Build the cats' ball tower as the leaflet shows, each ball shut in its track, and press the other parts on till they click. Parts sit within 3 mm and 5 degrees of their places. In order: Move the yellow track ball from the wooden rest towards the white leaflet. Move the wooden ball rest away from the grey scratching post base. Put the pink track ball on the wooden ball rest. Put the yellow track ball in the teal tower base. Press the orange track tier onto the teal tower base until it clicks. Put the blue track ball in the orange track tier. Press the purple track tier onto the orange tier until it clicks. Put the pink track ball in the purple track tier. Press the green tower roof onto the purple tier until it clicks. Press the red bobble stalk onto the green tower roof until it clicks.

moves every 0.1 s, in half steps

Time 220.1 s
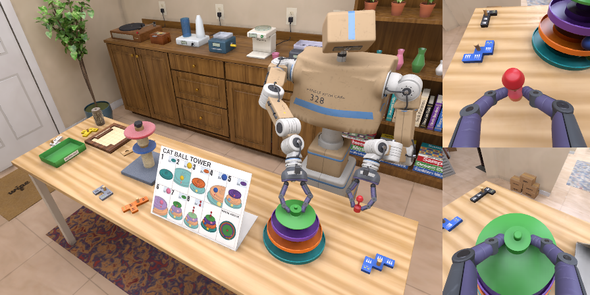C536 R554712444495561421400499506035t500476645i500527647e545655552 L617731461462569439415500553018t500516645i500481646e685724529

Rt500497500i500503500
Rt500495500i500504500
R499500506502500500500t500490500i500508499
Ri500506500
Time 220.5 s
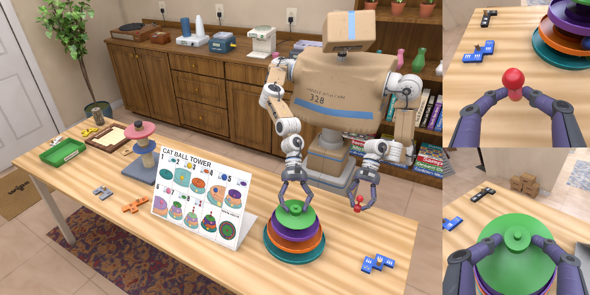C536 R554712444495562421400499506049t500468646i500533647e545655552 L617731461462569439415500553018t500516645i500481646e685724528

Ri500504500
R501494506t500495500i500504500 L496496502
R501478514 L486486499500502500500
R498458524 L469472493500504500500
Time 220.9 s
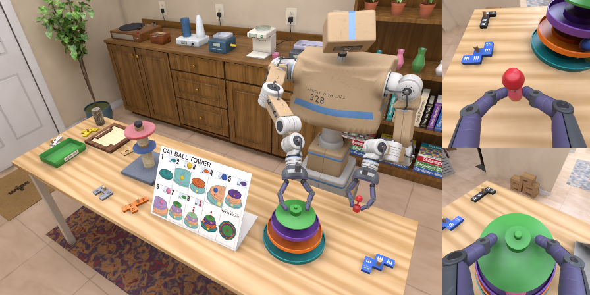C536 R555709445495562421400499506059t500462645i500537646e544654553 L615729461461569439416500554018t500516645i500481646e684724528

R490442543500502500500 L446456487500508500500
R480440562500506500500 L430442483500510500500
R464466580502510498500 L422436482500512500500
R449494594502516498500 L420432480498512500500
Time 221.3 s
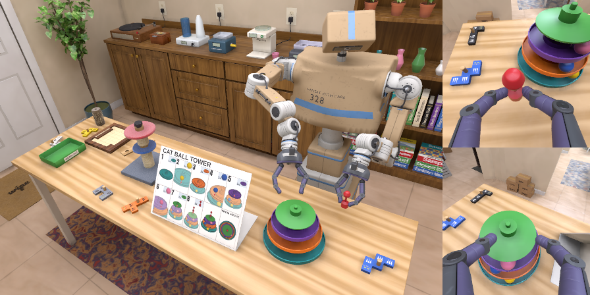C536 R549701458491562422401500511060t500462645i500538646e530645559 L600718457456569443420500560018t500516645i500481646e665720525

R442516598504518498500 L419432478498512500500
R440522599504518500500 L417432478500512500500
R439524597504518500500 L418436480500512500500
R437524597504520500500 L417438478498512500500
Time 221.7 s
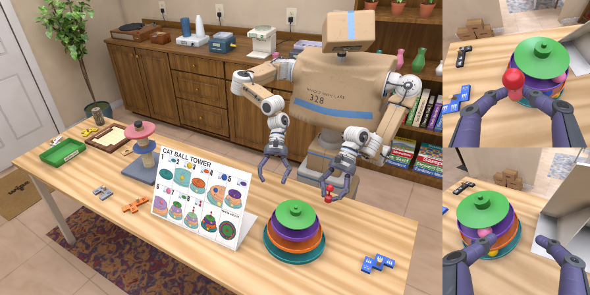C536 R536705478482563424403500524060t500462645i500538646e515645570 L582705452452570447426500567018t500516645i500481645e650710515

R439524597504518500500 L415444478498512500500
R439524595504518500500 L413450477498512502500
R439524597504520498500 L411464475500514502500
R441524596504520498500 L413480475500516502500
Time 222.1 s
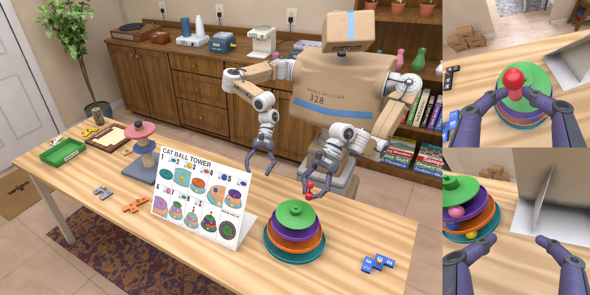C536 R523710498473564428407501536060t500462645i500538646e505646581 L563697447448570451432500574018t500516645i500481645e641696506

R440524599504520500500 L430496479498514502500e483442468
R439524597504518500500 L454508487498510502500e494462477
R439524597504518500500 L479508494
R443524592504518500500
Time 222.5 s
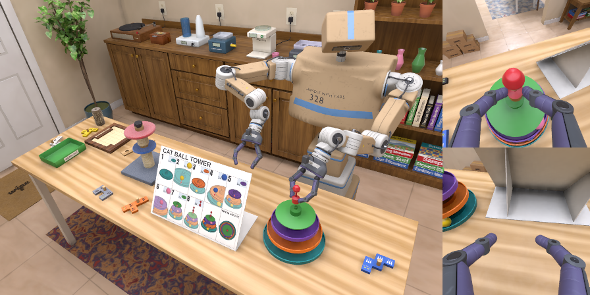C536 R510716518465566433412501547060t500462645i500538646e497648595 L554698444445570454437501578018t500516645i500481645e638687501

R455518573504516500500
R469512553504512500500
R485504530
Re498496504
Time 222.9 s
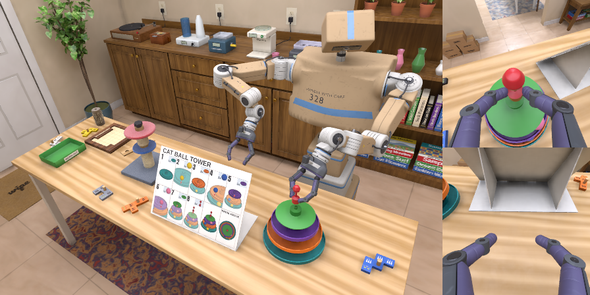C536 R504718527461567437415500553060t500462645i500538646e494650605 L554698444444569454437501578018t500516645i500481645e638687501

hold
hold
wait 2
L504496500
L506496499
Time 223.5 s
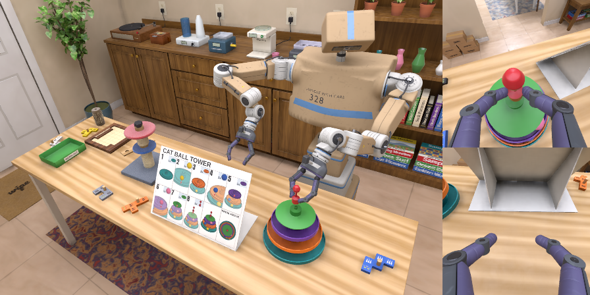C536 R504718527461567437415500553060t500462645i500538646e494649604 L554698444444569454437501578018t500516645i500481645e638687501

hold
L506498501
L504498502
hold
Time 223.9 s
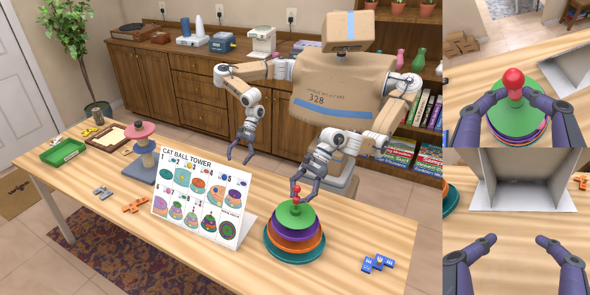C536 R504718527461567437415500553060t500462645i500538646e494649604 L554698444444569454437500577018t500516645i500481645e638688501

L504500502502500500500
L504506502508500497500
L504510502510500497500
L504512502
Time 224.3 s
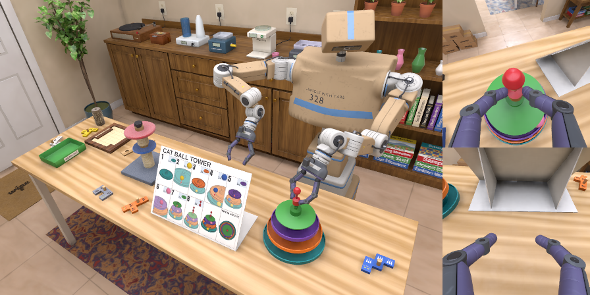C536 R504718527461567437415500553060t500462645i500538646e494649604 L555700444445572457437498577018t500516645i500481645e637687502

L506514501
L506516501
L504516502
L504516502
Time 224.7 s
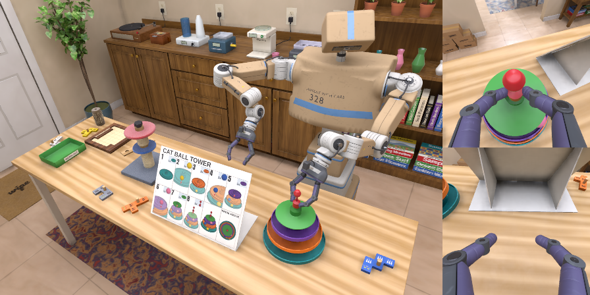C536 R504718527461567437415500553060t500462645i500538646e494649604 L555703444445572457437498577018t500516645i500481645e638688502

L504520502
R502498500 L506528501
L506534501
L506540501t500470484i500537480
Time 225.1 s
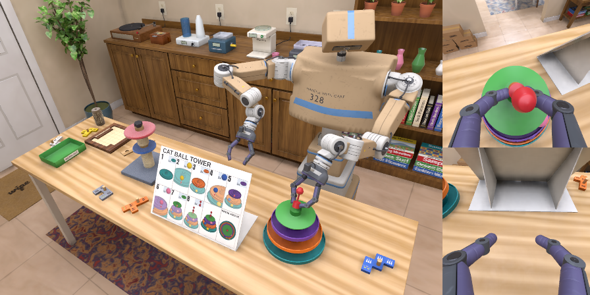C536 R505718527461567437415500553060t500462645i500538646e494649604 L556706444444571456437498577016t500517646i500484643e640690502

L504532504
L505532506
L502524502
L500508500
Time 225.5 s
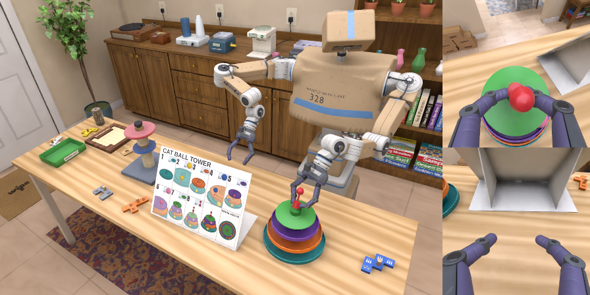C536 R504718527461567437415500553060t500462645i500538646e494649604 L555706445444571456437498577017t500517646i500483643e640691502

L500498498
L500490500
L500486502
hold
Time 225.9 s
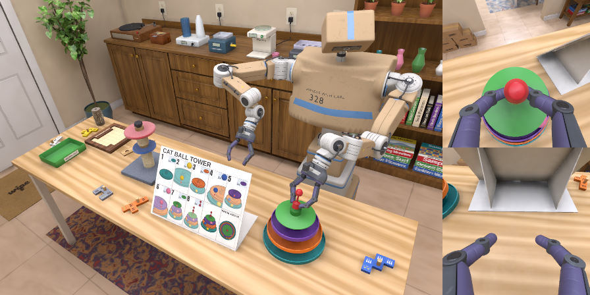C536 R504719527461567437415500553060t500462645i500538646e494649604 L555705444446572457437498577018t500516645i500482645e638689502

Lt500472485i500539478
hold
hold
L502492502
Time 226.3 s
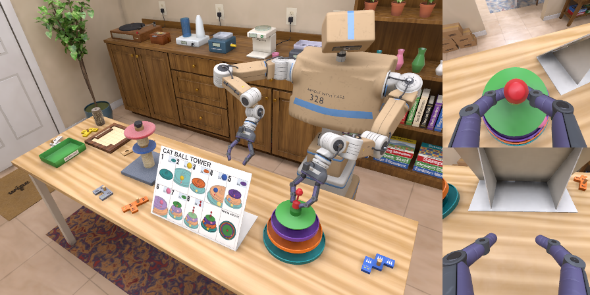C536 R504718527461567437415500553060t500462645i500538646e494649605 L555704444446572457437498577018t500516646i500482645e638689502

L502490502
L502490502
hold
hold
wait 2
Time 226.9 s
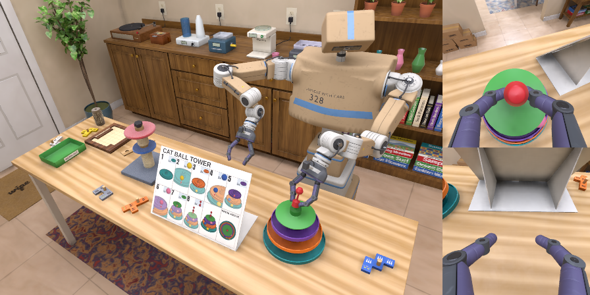C536 R504718527461567437415500553060t500462645i500538646e494649604 L555703444445572457437498577018t500516646i500482645e638688502

hold
L506498499i500540477
hold
L504498502
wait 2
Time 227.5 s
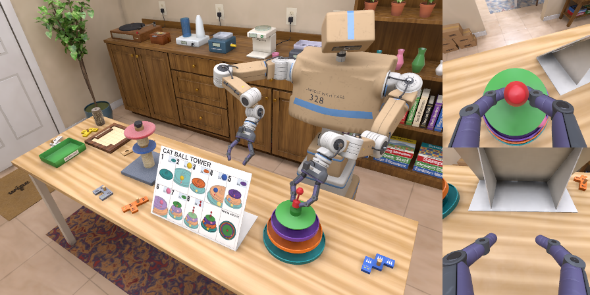C536 R504718527461567437415500553060t500462645i500538646e494649604 L555703444445572457437498577018t500516646i500482645e638689502

L502492500504500498500
L502486498505500493500
L502486498509500489500
L502490500513500487500
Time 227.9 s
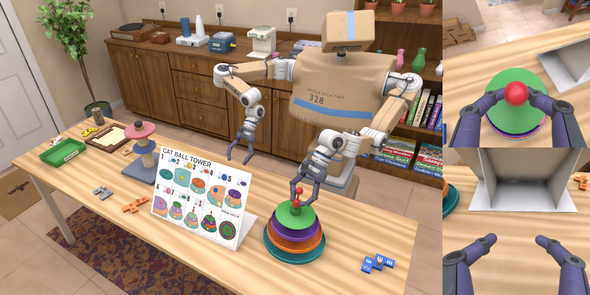C536 R504718527461567437415500553060t500462645i500538646e494649604 L555702444450577461437498577018t500516646i500482645e635684501

L502492500517500486500
L502494500516500484500
L500492500516500484500t500473486i500540476
L502492500515500486500
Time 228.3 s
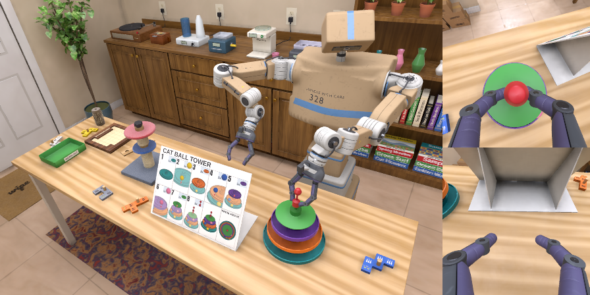C536 R504719527461567437415500553060t500462645i500538646e494649604 L554702443458585470436496577018t500516646i500482645e631671499

L500492500513500489500
L504494502509500489500
L506496503505500493500e492424503
L509498505
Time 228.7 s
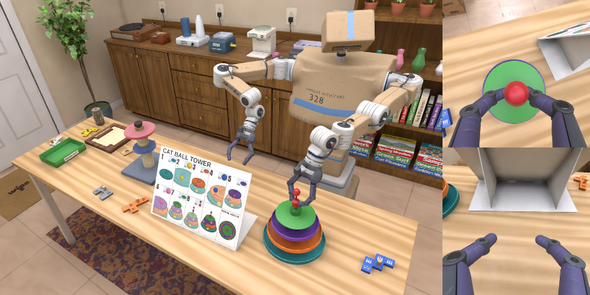C536 R504718527461567437415500553060t500462645i500538646e494649604 L554701443464590477436494577018t500516646i500482645e629653499

hold
hold
hold
hold
L509502505
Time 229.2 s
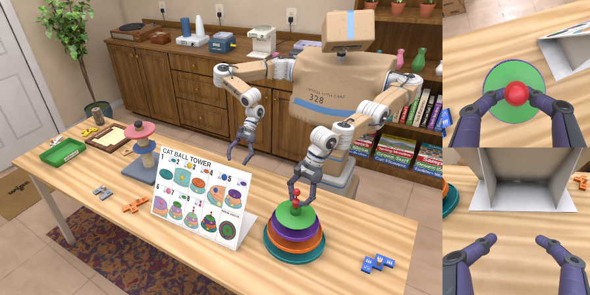C536 R504719527461567437415500553060t500462645i500538646e494649604 L554701443464590476436495577018t500516646i500482645e629653498

L511508507
L511510507
L509510505
L506508503
